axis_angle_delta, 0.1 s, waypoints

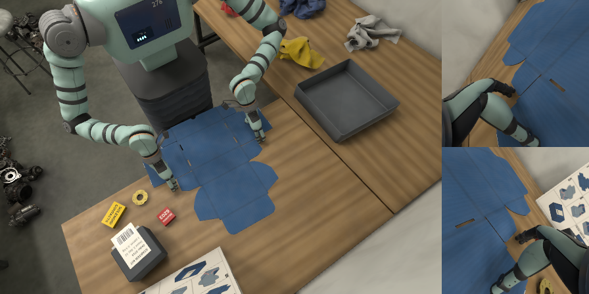R 394 -202 857, -10 -7 -99, 99 2 -10, 81, tips 13 -11 103, 18 88 105, 4 90 105. L 408 170 856, -10 7 -99, -100 1 10, 81, tips 12 10 103, 18 -89 104, 3 -89 105. Base. Camera 791 -159 1710, -41 19 -89, 53 84 -6

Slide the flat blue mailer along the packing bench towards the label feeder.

right position: 0.0 0.0 2.0; rotation: 0.41 -0.55 -0.73 0.8; gripper: 8.0; thumb: 0.1 0.0 0.0; index: 0.0 0.1 0.0; middle: 0.0 0.0 0.0
left position: 0.0 0.0 0.0; rotation: -0.46 0.88 -0.10 0.1; thumb: 0.0 0.0 0.0; index: 0.1 -0.4 -0.2; middle: 0.0 0.0 0.0
base: 0.0 0.0 0.0
